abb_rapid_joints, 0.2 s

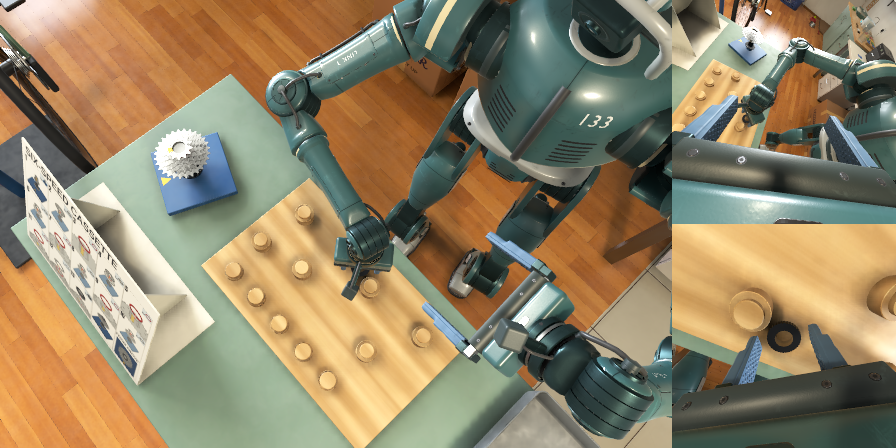R joints 60 35 -80 104 -115 89 37, 412 -123 31, -1 -1 -100, 51 -86 0, 60. L joints 84 28 -45 84 -56 91 -20, 443 33 449, -26 -81 -53, -95 11 30, 110. Torso joints 427. Base. Camera 665 -16 1084, -27 -18 -95, -61 80 2
T_ROB_R: MoveAbsJ [60.0,35.1,-79.6,104.4,-115.0,89.3,36.8], vmax, fine, tool0;
T_ROB_R: g_MoveTo 59.9;
T_ROB_L: MoveAbsJ [83.7,27.9,-44.9,83.8,-56.2,90.7,-20.0], vmax, fine, tool0;
T_ROB_L: g_MoveTo 110.0;
Set_torso [427.5];
Set_base [0.0,0.0,0.0];

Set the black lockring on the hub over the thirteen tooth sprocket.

T_ROB_R: g_MoveTo 28.9;
